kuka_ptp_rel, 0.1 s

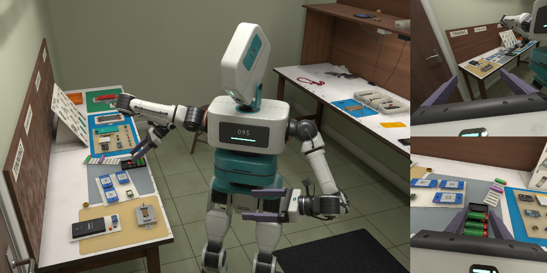R joints 143 74 74 133 125 103 -160, -17 -595 54, 42 -66 -62, -85 -53 0, 64. L joints 34 29 -8 99 110 -89 127, 446 85 234, -6 -97 -22, -100 7 -3, 128. Torso joints 335. Base. Camera 1460 212 1035, -85 -24 -47, -27 96 -1

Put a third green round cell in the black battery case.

R: PTP_REL {A1 0.19, A2 0.29, A3 0.30, A4 -0.13, A5 0.28, A6 -0.18, A7 -0.35}
R: GRIP(52.9)
